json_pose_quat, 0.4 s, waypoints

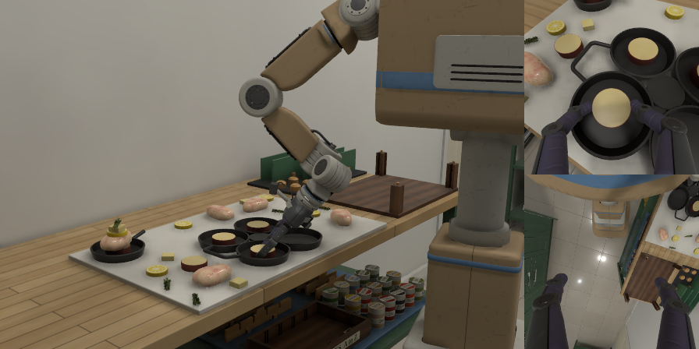R 283 29 536, 0 0 -100, 0 100 0, 126, tips 0 -74 146, 0 74 147. L -129 452 35, -16 61 -77, 97 25 0, 52, tips 0 35 146, 0 -34 147. Base. Camera -1359 -126 544, 88 42 -24, 43 -90 0
{"right": {"position": [0.283, 0.029, 0.536], "rotation": [0.000, 0.001, -1.000, 0.002], "gripper": 0.126, "thumb": [0.000, -0.074, 0.146], "index": [0.000, 0.074, 0.147]}, "left": {"position": [-0.129, 0.452, 0.035], "rotation": [0.267, -0.575, -0.745, -0.205], "gripper": 0.052, "thumb": [0.000, 0.035, 0.146], "index": [0.000, -0.034, 0.147]}, "base": [0.000, 0.000, 0.000]}

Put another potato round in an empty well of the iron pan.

{"right": {"position": [0.282, 0.029, 0.536], "rotation": [0.000, 0.001, -1.000, 0.001]}, "left": {"position": [-0.129, 0.452, 0.037], "rotation": [0.267, -0.575, -0.746, -0.205], "gripper": 0.054, "thumb": [0.000, 0.037, 0.146], "index": [0.000, -0.037, 0.147]}}
